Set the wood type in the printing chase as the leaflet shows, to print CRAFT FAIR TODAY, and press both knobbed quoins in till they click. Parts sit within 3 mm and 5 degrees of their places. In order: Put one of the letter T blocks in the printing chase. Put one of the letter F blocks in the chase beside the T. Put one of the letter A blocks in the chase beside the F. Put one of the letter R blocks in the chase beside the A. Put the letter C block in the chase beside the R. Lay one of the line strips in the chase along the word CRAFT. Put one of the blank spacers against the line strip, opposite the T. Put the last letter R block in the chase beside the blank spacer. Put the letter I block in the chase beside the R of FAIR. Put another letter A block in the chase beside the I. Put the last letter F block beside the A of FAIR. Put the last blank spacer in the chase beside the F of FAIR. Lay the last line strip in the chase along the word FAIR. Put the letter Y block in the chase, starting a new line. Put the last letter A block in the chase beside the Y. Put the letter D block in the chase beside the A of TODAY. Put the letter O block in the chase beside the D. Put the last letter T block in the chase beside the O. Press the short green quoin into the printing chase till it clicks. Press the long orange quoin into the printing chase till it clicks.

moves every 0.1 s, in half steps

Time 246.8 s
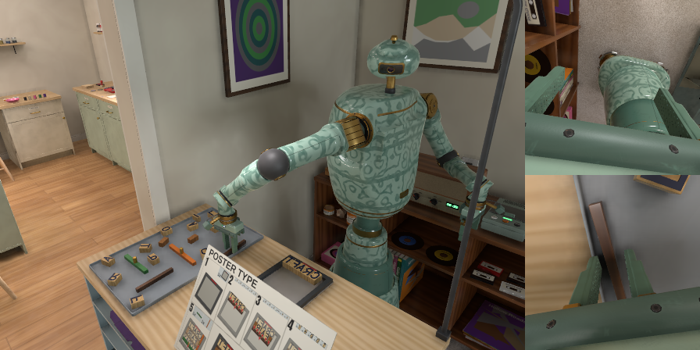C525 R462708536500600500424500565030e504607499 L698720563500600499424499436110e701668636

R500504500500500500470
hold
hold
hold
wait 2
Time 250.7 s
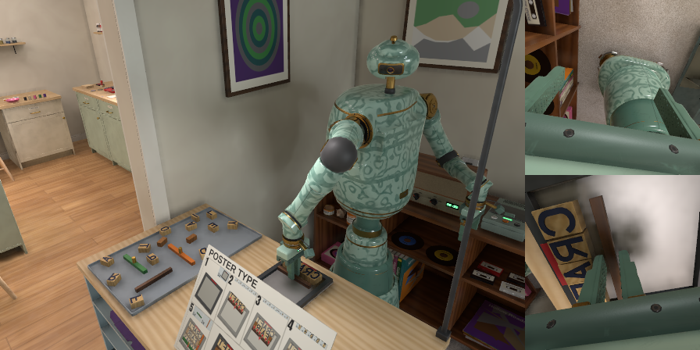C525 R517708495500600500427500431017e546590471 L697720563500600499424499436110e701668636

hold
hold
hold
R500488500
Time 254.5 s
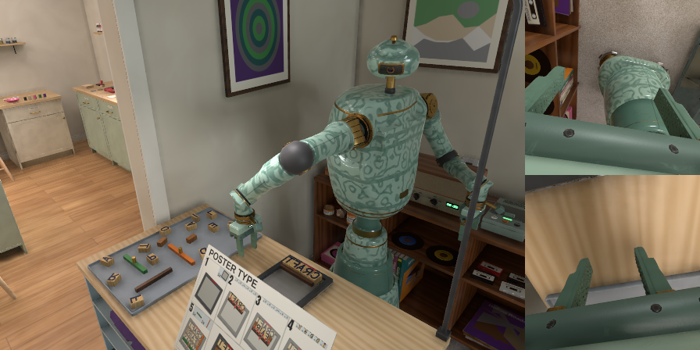C525 R478699519500600500430500428053e520596483 L698720563500600499424499436110e701668636

B476498500
B465498500
B462498500
B469498500
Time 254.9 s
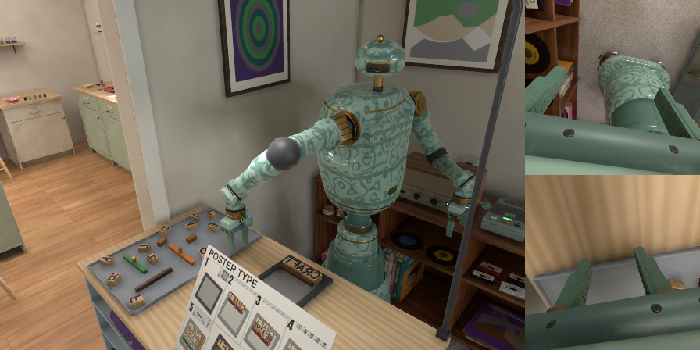C525 R469699530501600500430500428053e510596493 L688720573500600499424499436110e692668646

B484499500
hold
hold
hold
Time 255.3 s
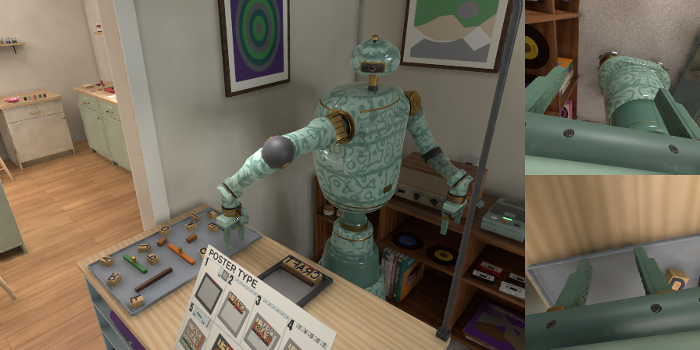C525 R467699532500600500430500428053e507596496 L686720575500600499424499436110e689668649

hold
hold
hold
R478498511
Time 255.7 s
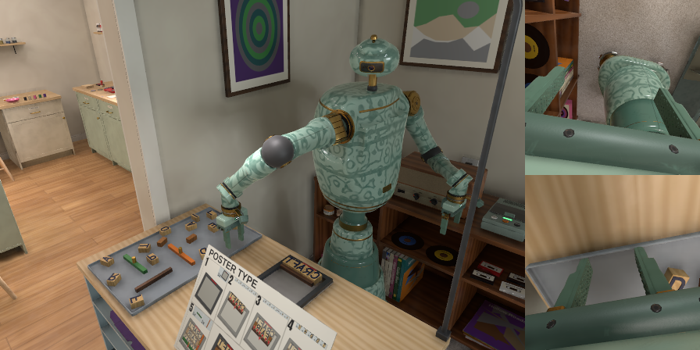C525 R466699532500600500430500428053e507596496 L685720576500600499424499436110e689668649

R450498526500498500500
R424500543500496500500
R408500549498496501500
R400500552499496503500
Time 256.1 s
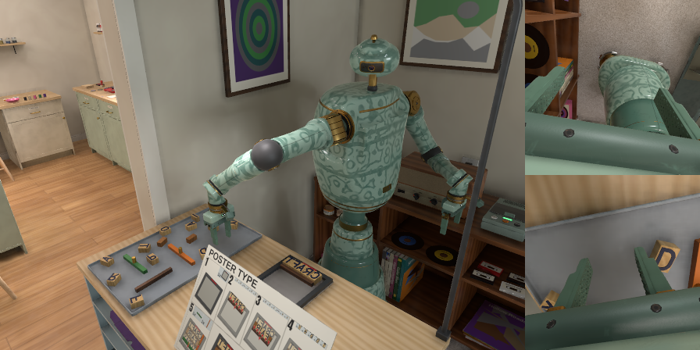C525 R451699540501600500432500427053e498602504 L685720576500600499424499436110e689668649

R399500555501496502500
R401500554501496502500
R406500550499496503500
R424502541
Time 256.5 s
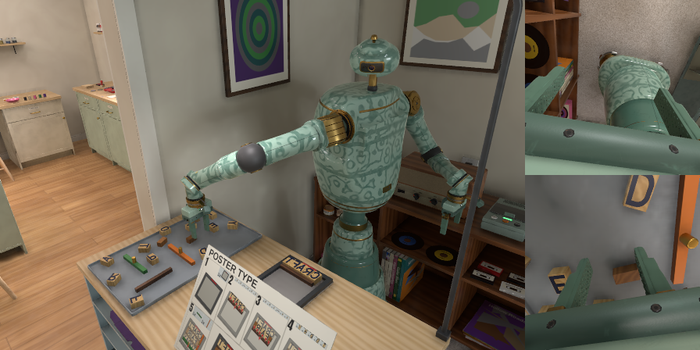C525 R430699552501600500434501425053e486610520 L685720576500600499424499436110e689668649

R446502528
R469500514
R487500505499498503500
R496500501
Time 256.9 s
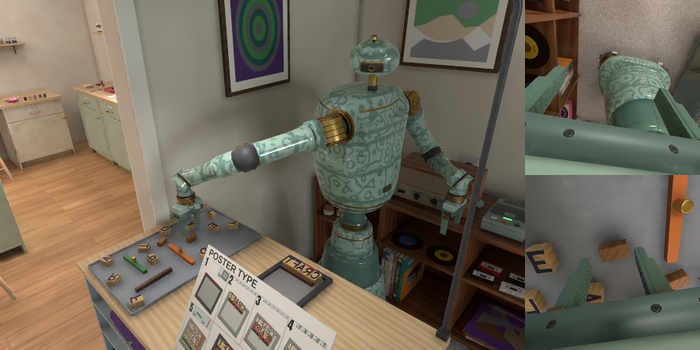C525 R422699556500600500435500424053e482614529 L685720576500600499424499436110e689668649

hold
hold
hold
R497514499500498500500
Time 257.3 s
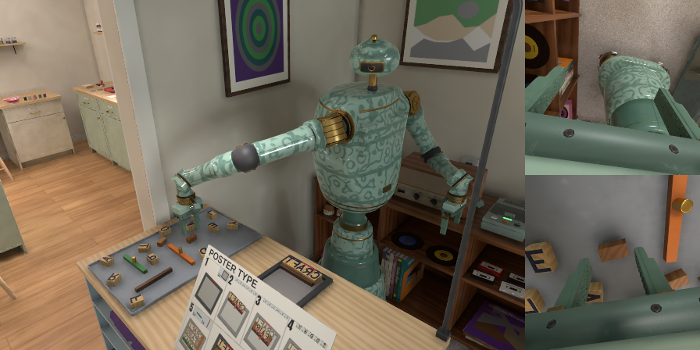C525 R422699556500600500435500424053e482614529 L685720576500600499424499436110e689668649

R496528500500494500500
R496532501
R498528501
R501518502
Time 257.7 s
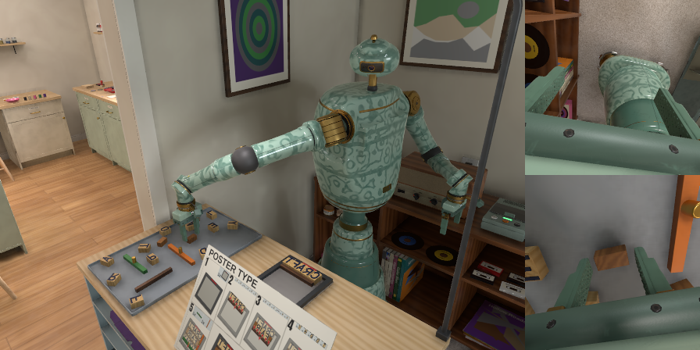C525 R422706556500600500437500422053e482617532 L685720576500600499424499436110e689668649

hold
R500502500
hold
hold
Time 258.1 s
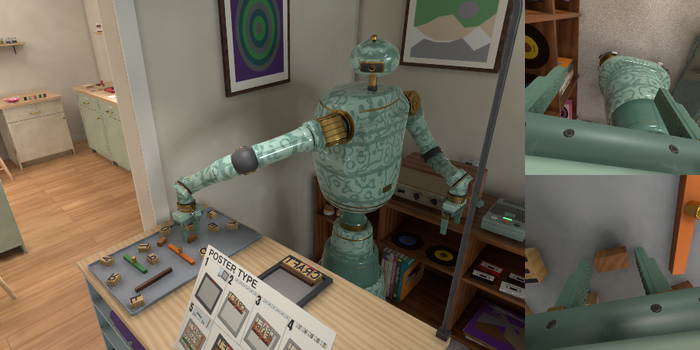C525 R422707556500600500437500422053e482618533 L685720576500600499424499436110e689668649

R500498500500500500477
hold
hold
hold
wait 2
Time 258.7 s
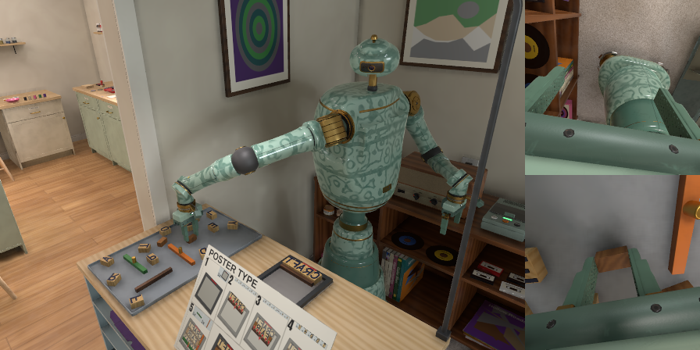C525 R422707556500600500437500422039e482618533 L685720576500600499424499436110e689668649

R501476502
R504454499
R519448488
R538452476
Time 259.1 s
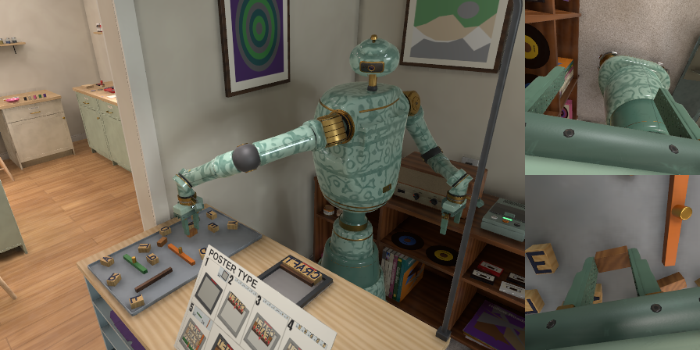C525 R424698554499600500437499422039e483613527 L685720576500600499424499436110e689668649

R563472462501502497500
R580490451501504497500
R591500443501506497500
R596500438
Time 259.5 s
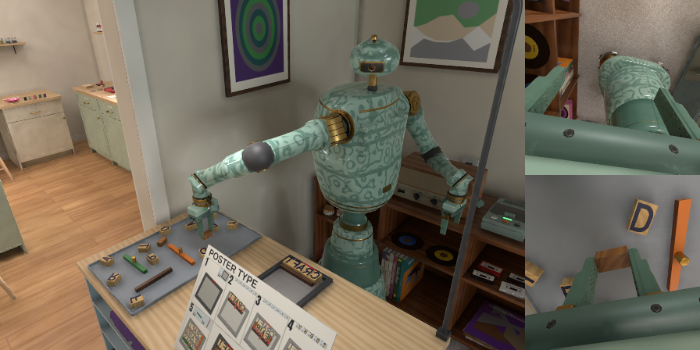C525 R441695543499600500435499424039e493605510 L685720576500600499424499436110e689668649

R600500437499504498500
R601500439499504498500
R601500439501506497500
R598500438501506497500
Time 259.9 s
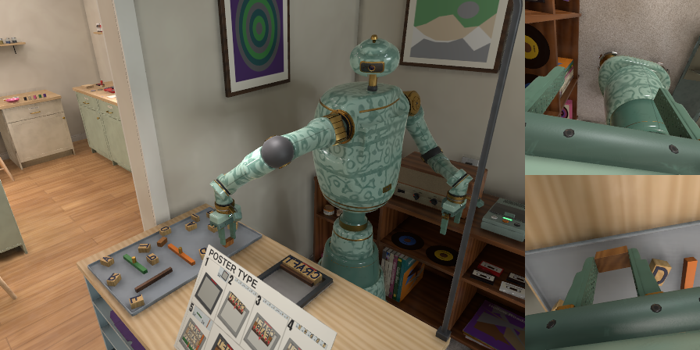C525 R463695529499600500432499427039e507597496 L685720576500600499424499436110e689668649

R600500437501504497500
R600500437499504498500
R598498438499504498500
R597498440502504499500
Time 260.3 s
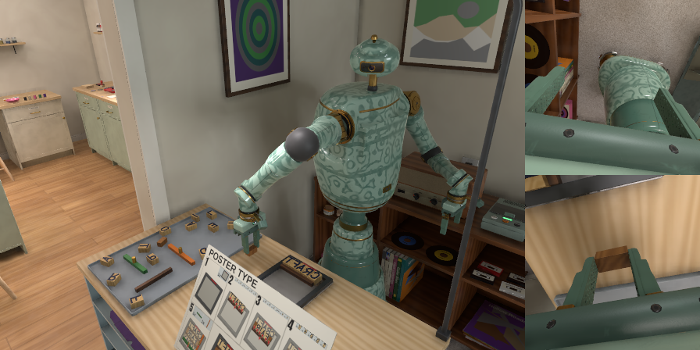C525 R484695515499600500429500429039e524588487 L685720576500600499424499436110e689668649

R595504441502504499500
R589508443499504498500
R571508457499504498500
R550506469
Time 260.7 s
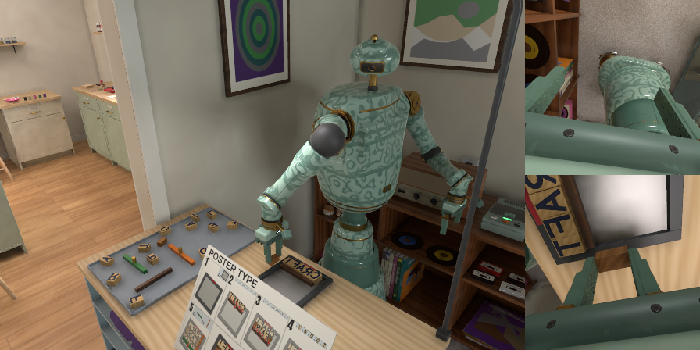C525 R502697504500600500427500432039e540584483 L685720576500600499424499436110e689668649

R528504483
R512502491
hold
hold
hold
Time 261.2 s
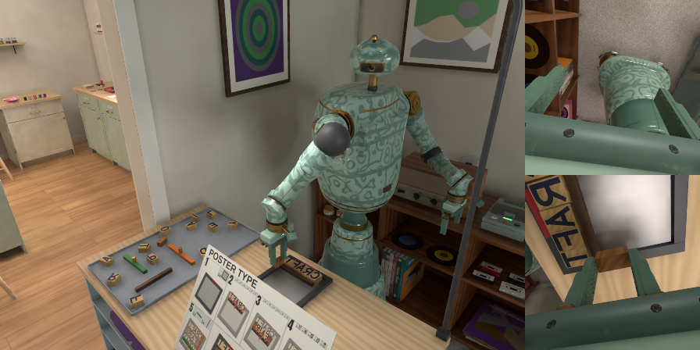C525 R505697502500600500427500431039e543584483 L685720576500600499424499436110e689668649

hold
hold
hold
R499498503
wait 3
R500518500500502500500
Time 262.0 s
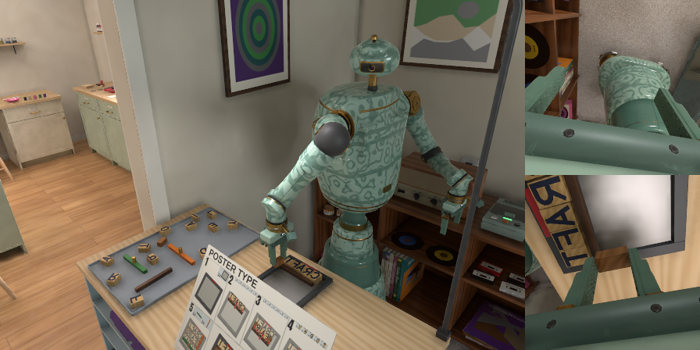C525 R504697503500600500427500432039e543584483 L685720576500600499424499436110e689668649

R501534502
R501534502
R501528502
R501518504
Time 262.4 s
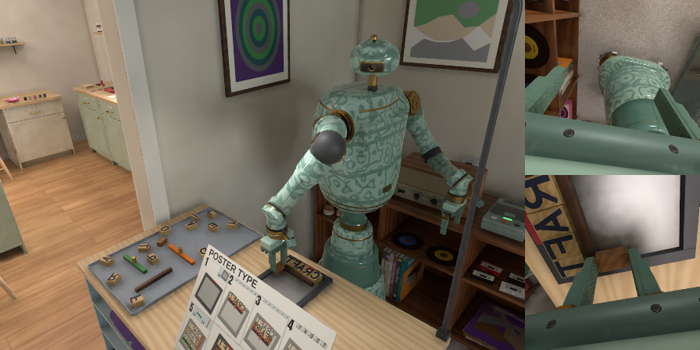C525 R504704503500600500426500432039e541590482 L685720576500600499424499436110e689668649

R500510504
R500506504
R499504503500500500510
R500500500500500500505
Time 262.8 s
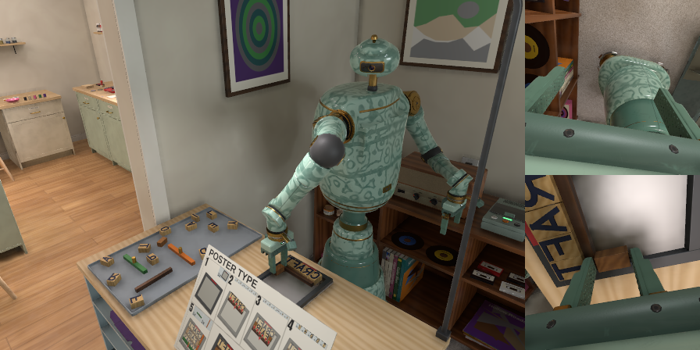C525 R504706503500600500427500432048e540591482 L685720576500600499424499436110e689668649

hold
hold
hold
hold
hold
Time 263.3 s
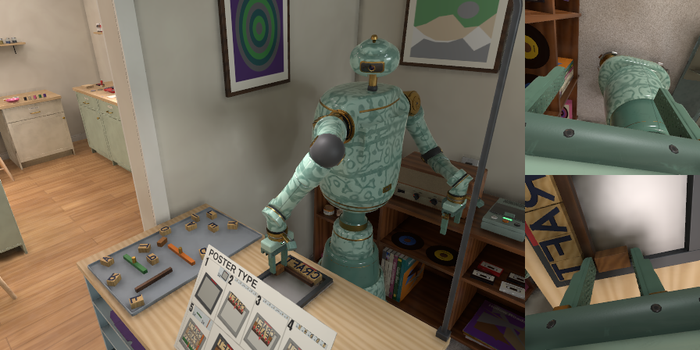C525 R504706504500600500427500432044e540591482 L685720576500600499424499436110e689668649

hold
R498482501
R496466500500498500500
R479466502500486500500
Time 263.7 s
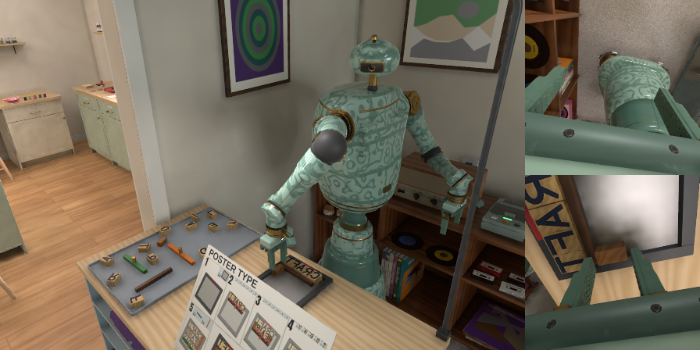C525 R504701503500600500428500431044e541589482 L685720576500600499424499436110e689668649

R460474501500468500509
R433486499500450500500
R413496498498436501500e439508513
R400500498498428501500
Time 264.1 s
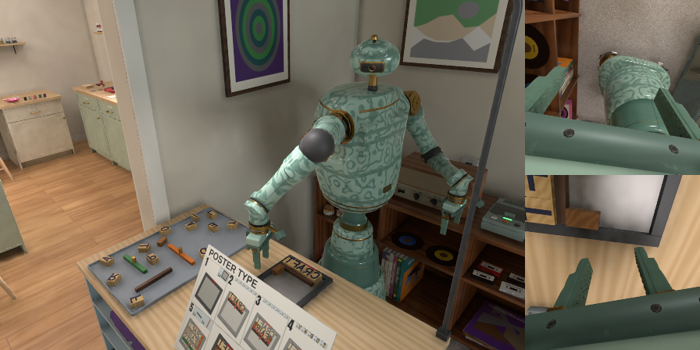C525 R488699503500600500462500407053e534588484 L685720576500600499424499436110e689668649

R394500499500422500500
R392498499500420500500
R392498499498420501500
R394500499496422501500
